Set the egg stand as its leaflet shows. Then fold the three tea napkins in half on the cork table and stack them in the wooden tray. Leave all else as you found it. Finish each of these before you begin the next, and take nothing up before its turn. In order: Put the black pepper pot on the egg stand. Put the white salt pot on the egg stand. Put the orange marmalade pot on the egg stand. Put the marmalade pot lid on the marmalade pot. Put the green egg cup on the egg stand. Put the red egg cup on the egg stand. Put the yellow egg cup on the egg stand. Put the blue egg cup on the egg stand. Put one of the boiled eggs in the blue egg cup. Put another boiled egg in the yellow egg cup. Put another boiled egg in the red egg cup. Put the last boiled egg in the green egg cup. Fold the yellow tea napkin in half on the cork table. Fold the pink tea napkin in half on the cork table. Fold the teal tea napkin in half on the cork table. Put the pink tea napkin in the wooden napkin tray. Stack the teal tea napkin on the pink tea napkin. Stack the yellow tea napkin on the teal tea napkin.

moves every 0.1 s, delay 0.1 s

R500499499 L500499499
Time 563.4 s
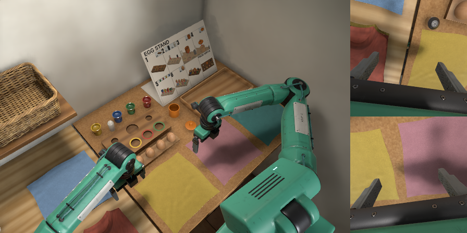C551 R534737403500600500572500570110e620694435 L461731353500600501572499570110e411689275

R497499497 L499499497
R491499495 L497499495
R482499492 L494499492
R473499489 L490498488
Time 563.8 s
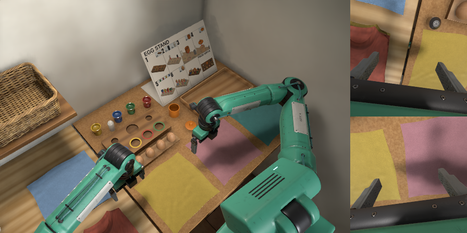C551 R532737402500600499572500570110e618694436 L461731352500600501572500570110e411689274

R463499486 L487497484
R456499483 L484497481
R452500481e442496501 L481497478
R450500480500500500491 L478496475
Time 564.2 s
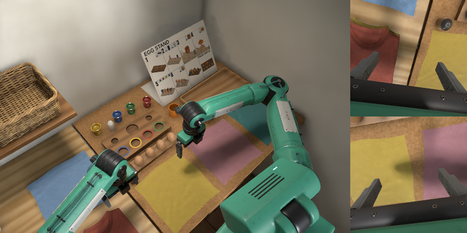C551 R515737396501600499572500570110e600694438 L455730345500600501572499570110e409689266

R450501481 L477495473e497499466
R450503481500500501490 L476495473
R451505481 L477496474
R451507481501500501487 L479497475
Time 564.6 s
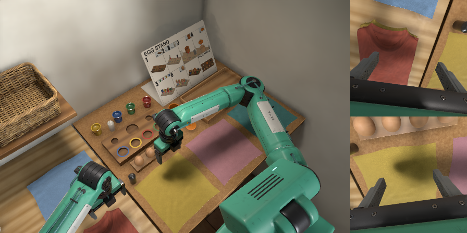C551 R494738388501600499572500569091e576692436 L445729334500600501572499570110e408689252

R451508482 L481496478499500500500
R452509482500500501491 L483496480
R457509484 L485496482
R462509486500500501494 L488497485
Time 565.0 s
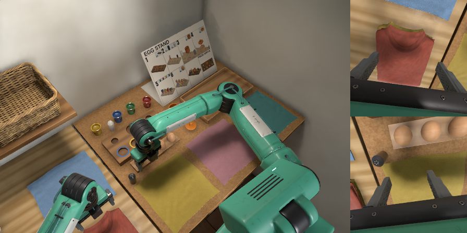C551 R473742380501600500572499569069e555693428 L436728325500600500572500570110e409691239

R468507488 L490498488
R475505490500500501497 L492498490
R482504493 L495498492
R488503496 L497498495
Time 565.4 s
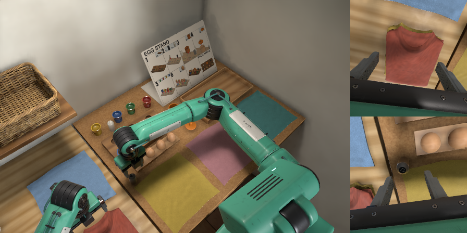C551 R460745375501600500572500569060e541695420 L432727320500600500572500570110e410691231

R494501498 L499498497
hold
hold
hold
R501499500
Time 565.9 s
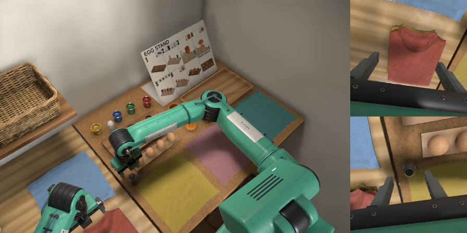C551 R458746374500600500572500569060e539695419 L431727319500600500572500570110e410691230

hold
L502498500
L503498500
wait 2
R501500500501500500497
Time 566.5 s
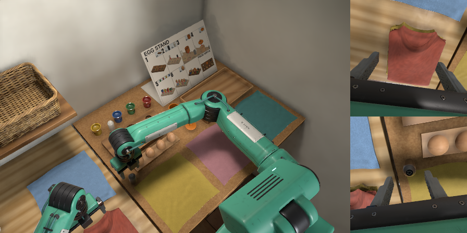C551 R458746374500600500572500569060e539695419 L431727319500600500572500570110e410691230

R502505500501500500497
R502511499500500501497
R502519500
R502523500500500500497
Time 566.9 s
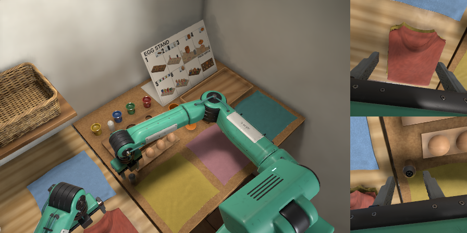C551 R458748374500600500572500569055e539697419 L431727319500600500572500570110e410691230

R502524500
R502522500
R502516500
R502511500
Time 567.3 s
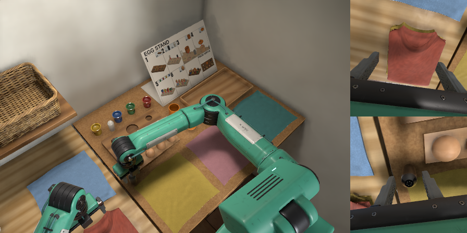C551 R458758374500600500572500569052e540702419 L431727319500600500572500570110e410691230

R501504500
hold
L501499500
R501499500500500500493
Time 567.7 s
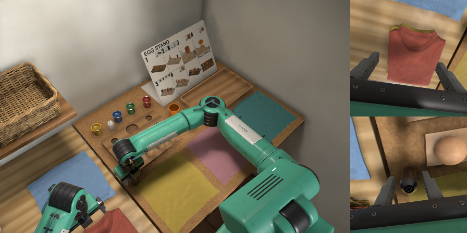C551 R458761374500600500572500569052e540703419 L431727319500600500572500570110e410691230

hold
R501499500500500500493
hold
R502499500500500501493
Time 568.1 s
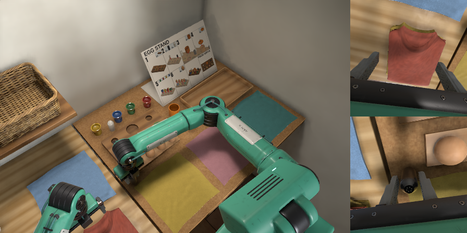C551 R458761374500600500572500569038e540703419 L431727319500600500572500570110e410691230

hold
R501499500500500500493
hold
R501499499
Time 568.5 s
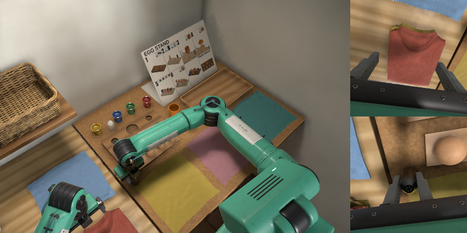C551 R458761374500600500572500569029e540703419 L431727319500600500572500570110e410691230

hold
R502499500500500500493
hold
hold
R501499500
hold
hold
hold
R502498500
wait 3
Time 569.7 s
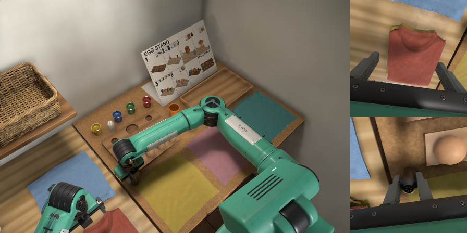C551 R458761374500600500572500569029e540703419 L431727319500600500572500570110e410691230

R502493500
R502486500
R501476500
R501469500
R502461505
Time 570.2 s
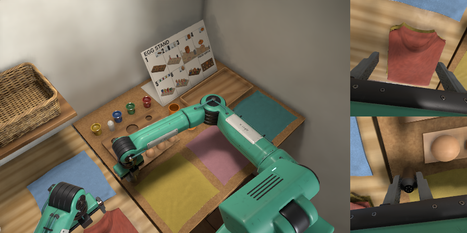C551 R459756374500600500572500569029e540701420 L431727319500600500572500570110e410691230

R504458513
R507469529
R509483542
R510494550
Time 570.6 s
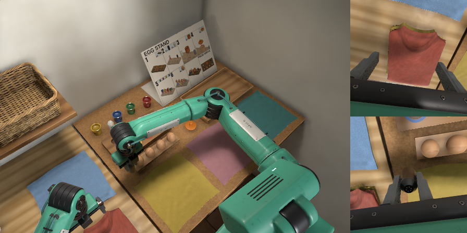C551 R459741380500600500572500570029e543693422 L431727319500600500572500570110e410691231

R509497551
R509499551
R509498551
R510499551
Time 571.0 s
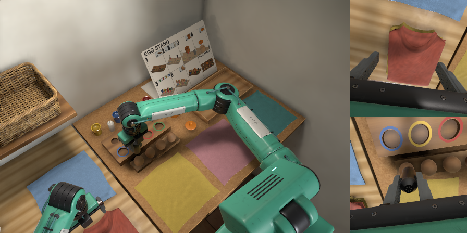C551 R463739401500600500572500570029e552692427 L431727319500600500572500570110e410691230

R510499551
R510499551
R510498551
R509498550
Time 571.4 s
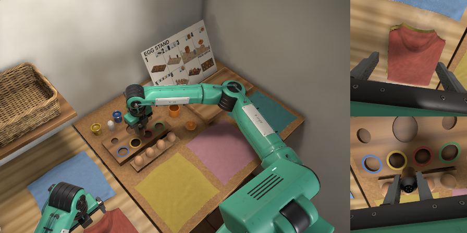C551 R466739423500600500572500569029e559693430 L431727319500600500572500570110e410691230

R509499548
R508503542
R507507536
R505511527
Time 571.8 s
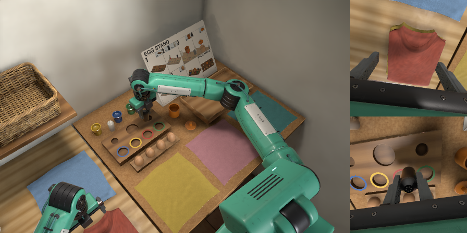C551 R469740443500600500572500569029e561692431 L431727319500600500572500570110e410691230

R504511520
R503508513
R502505508
R501502503
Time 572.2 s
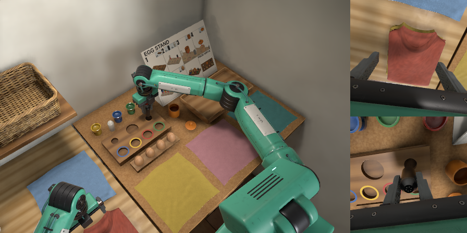C551 R470744453501600500572500569029e561694431 L431727319500600500572500570110e410691230

hold
R501499500
hold
R501500499
R501503499
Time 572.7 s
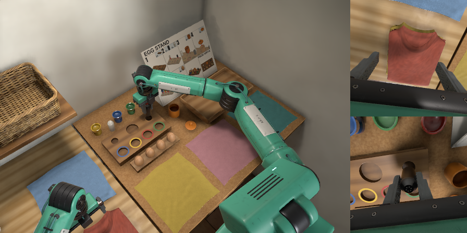C551 R470745454500600500572499569029e561695431 L431727319500600500572500570110e410691230

R501507499
R502509500
R502510500
R502510500500500501500
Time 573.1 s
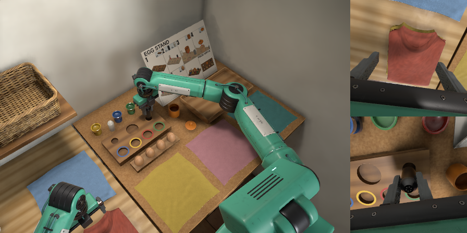C551 R470749454501600500572499569029e561696431 L431727319500600500572500570110e410691230

R501511499
R501511500
R501511500
R502509500
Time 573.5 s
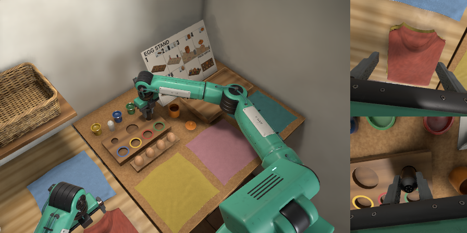C551 R470754454500600500572500569029e562699431 L431727319500600500572500570110e410691230

R501506499
R501502499
R501500499
hold
hold
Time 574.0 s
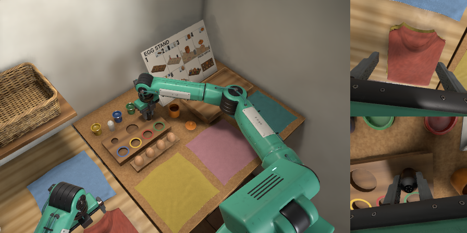C551 R470756454500600500572500569029e562700431 L431727319500600500572500570110e410691230

R501500500500500500517
hold
hold
hold
R502499499
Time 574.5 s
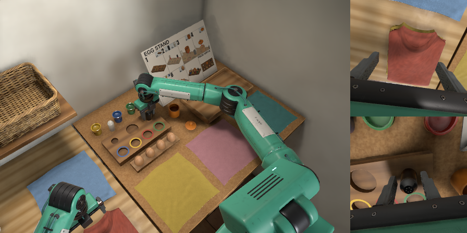C551 R470756454500600500572500569046e562700431 L431727319500600500572500570110e410691230

hold
hold
hold
R501493500
R501486499
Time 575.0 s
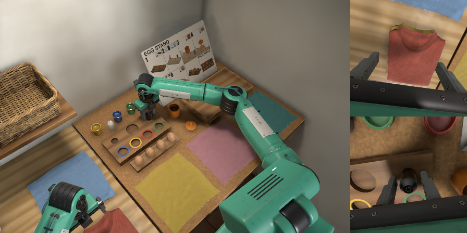C551 R471756454500600500572500569046e562700431 L431727319500600500572500570110e410691230

R501476499
R500469499
R494466497501501501500
R486468494504503503500
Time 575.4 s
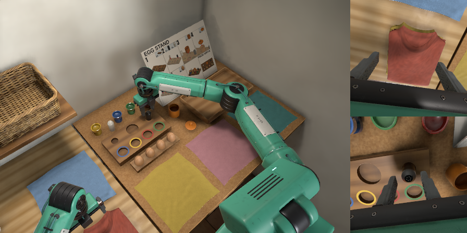C551 R470746454500600501572500569046e562696431 L431727319500600500572500570110e410691230

R475479489507506505500
R466492486509508506500
R460500484510509507500
R458501484511510508500
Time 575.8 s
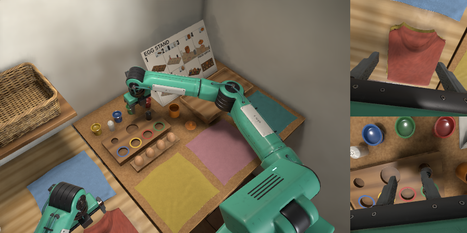C551 R458739449493599511578498562046e556692429 L431727319500600500572500570110e410691230

R457502483511510509500
R458504485510509508500
R462507489507506506500
R467510492505504503500
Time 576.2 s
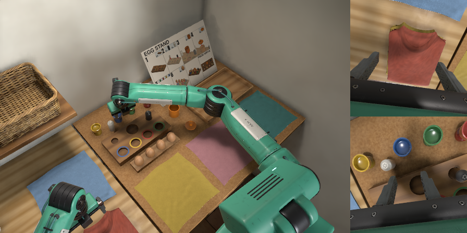C551 R438741442484595528586500550046e540692420 L431727319500600500572500570110e410691230

R474512496
R480511497501501501500
R487508499
R492504500
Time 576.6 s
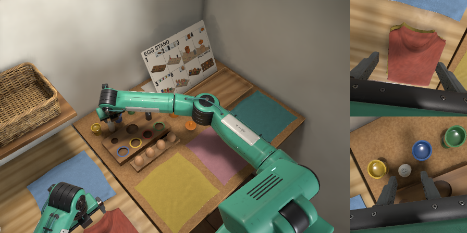C551 R429746440484594530587499548046e532694413 L431727319500600500572500570110e410691230

R497501500
hold
hold
hold
R501505501
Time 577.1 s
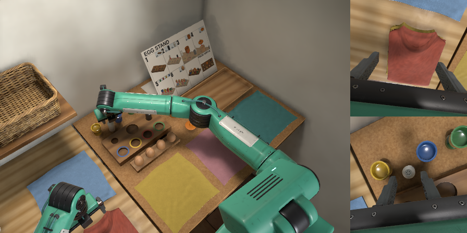C551 R427747440484594530587500548046e529694411 L431727319500600500572500570110e410691230

R500511502500500500497
R499517503
R499520504
R499521504
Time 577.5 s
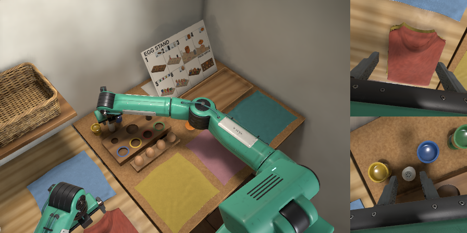C551 R427751441484594530587499549043e528697410 L431727319500600500572500570110e410691230

R500519504
R500515503
R500510502
R501504500
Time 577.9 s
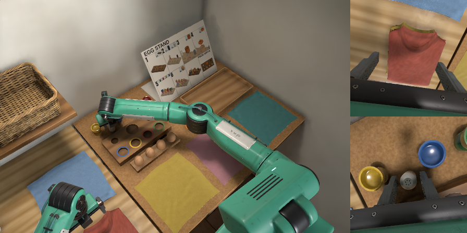C551 R426760443484594530587499548043e527701408 L431727319500600500572500570110e410691230

hold
R502499500500500501500
R502499500500500501493
hold
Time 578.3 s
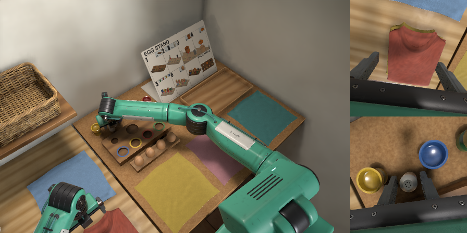C551 R426761443484594530587500549043e527702408 L431727319500600500572500570110e410691230

R501499499500500500493
hold
R502499499500500500493
hold
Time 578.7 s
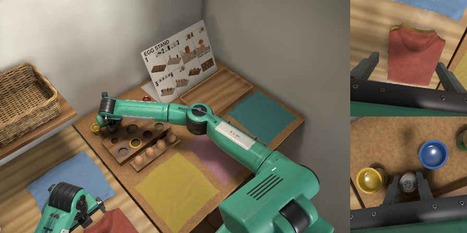C551 R426761443483594530587500548030e526702408 L431727319500600500572500570110e410691230

R502498500500500500493
hold
hold
hold
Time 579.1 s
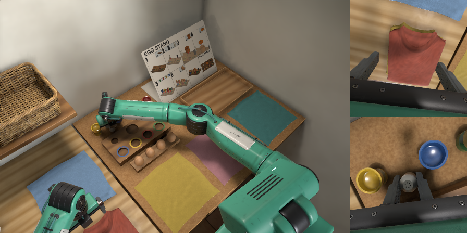C551 R426761443484594530587500548029e527702408 L431727319500600500572500570110e410691230

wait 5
R503493499
R503487499
R503478499
R503471497
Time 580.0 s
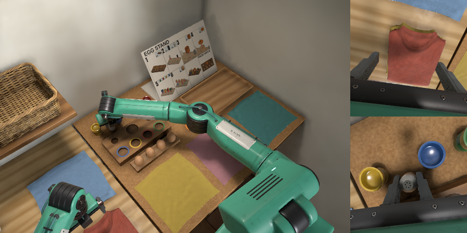C551 R426756443484594530587500549029e527699409 L431727319500600500572500570110e410691230

R504469493
R507473487
R509484479
R511495472
